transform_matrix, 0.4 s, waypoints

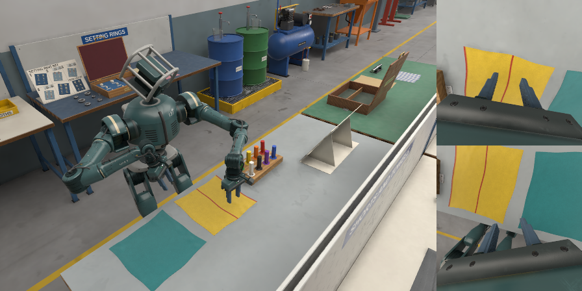R 360 -119 1008, 16 25 -95, 57 -81 -12, 46. L 556 106 933, 0 0 -100, 12 -99 0, 47. Base. Camera 1352 -555 1889, -68 50 -54, 61 79 -3
right matrix: 0.804 0.572 0.161 0.360 0.526 -0.812 0.254 -0.119 0.276 -0.119 -0.954 1.008; gripper: 0.046
left matrix: 0.992 0.124 -0.002 0.556 0.124 -0.992 0.001 0.106 -0.001 -0.002 -1.000 0.933; gripper: 0.047
base: 0.000 0.000 0.000

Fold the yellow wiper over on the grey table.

right matrix: 0.972 0.229 0.054 0.331 0.227 -0.973 0.040 0.007 0.062 -0.026 -0.998 0.932
left matrix: 0.994 0.105 -0.004 0.567 0.105 -0.994 0.003 0.103 -0.003 -0.003 -1.000 0.868
